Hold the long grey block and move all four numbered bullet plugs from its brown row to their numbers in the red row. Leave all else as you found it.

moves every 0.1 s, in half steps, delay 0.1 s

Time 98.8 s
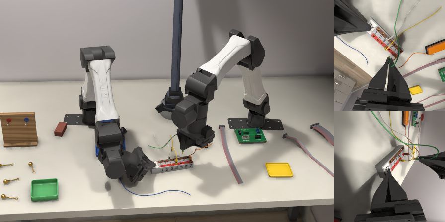C534 R506783599586549515548413511000 L530772602502600507566494575005

L496550485
L497536488
hold
hold
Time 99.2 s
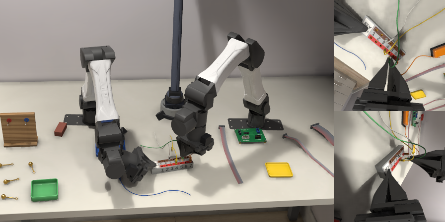C534 R506783599586549515548413510000 L530778602501600506567495574005

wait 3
L499512506507502499500
L495504515511500501500
L495506515513500502500
L495512515
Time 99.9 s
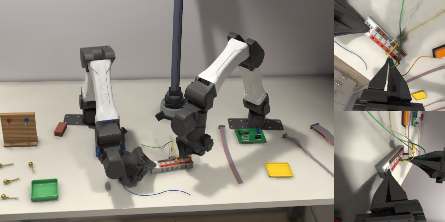C534 R506783599586549515548413510000 L529778601500600505567496574005

L497518512513500500500
L499524511512500497500
L499530511
L499530511512500495500
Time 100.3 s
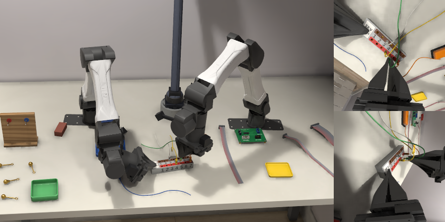C534 R506783599586549515548413510000 L529778602500600508567494574005

L500526509
L500526509511500496500
L501522507
hold
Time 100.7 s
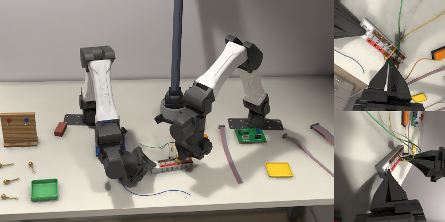C534 R506783599586549515548413510000 L529780603501599510567492574005

hold
L508528506499496493500
L517538506491490487500
L536564513493476474500
L556590523498470463500
L564616529509508458500
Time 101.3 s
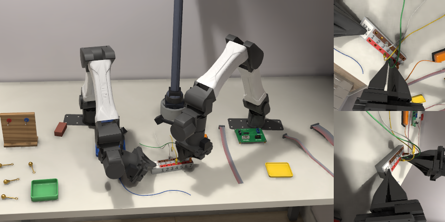C534 R506783599586549515548413510000 L529781603500600508564494577005

L571640533523560458500
L563642526528608465500
L555640520529636472500
L553634519526622475500
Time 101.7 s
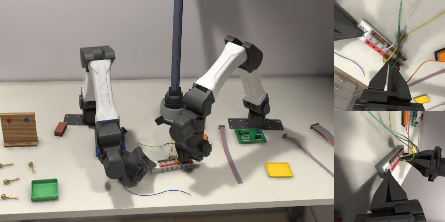C534 R506783599586549515548413510000 L529783603502600508574493567005

L549624517519592476500
L533588510511560483500
L516552503504536491500
L504528502504524497500
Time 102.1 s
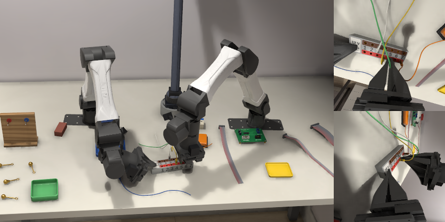C534 R506783599586549515548413510000 L529783603503600509594494535005

L493504501501518503500
L488492501500514504500
L488486503499510506500
L488484503
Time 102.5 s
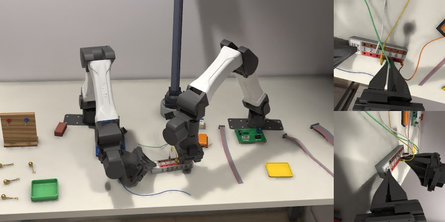C534 R506783599586549515548413510000 L529782603501600509595496530005

L488486503499508506500
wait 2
R495524497498500508500 L492494503499506502510
R501502498502500501500 L495502502500506500507
R503480495499502497500 L495504502
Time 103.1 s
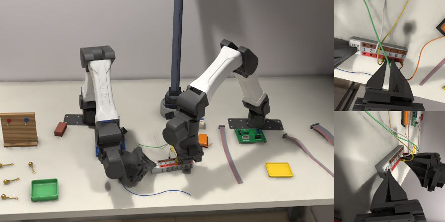C534 R506782599586549515548413510000 L529782603501600509596496529014

R504464491495502497500 L493500501
R508460497494512499500 L494480499496504503500
R514462507493522501500 L495454497496504505500
R519464511493534501500 L496424498
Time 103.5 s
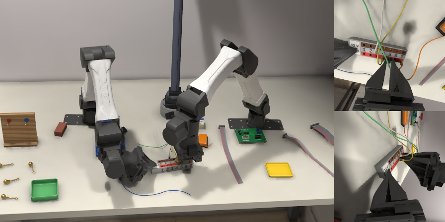C534 R507781599587548514547412509000 L529782603502600509596496529012

R520474514492544503500 L495400497492506503500
R524482505493552501500 L483410494485516499500
R526484493493556501500 L471438495479528492500
R523482480491556500500 L463478498473538487500
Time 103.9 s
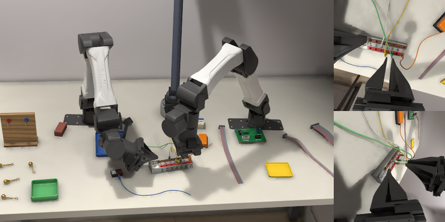C534 R508778605587549501549413501000 L527774601500600506596498528012

R522478473490550497500 L458512499471542486500
R518476469488542497500 L467534499474532489500
R514480471490534497500 L478544494478518494500
L486544487483508498500
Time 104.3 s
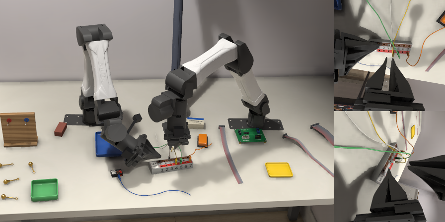C534 R511777605585549483549413493000 L521771602503600493599498512012

L495542488487502500500
L495526488
hold
hold
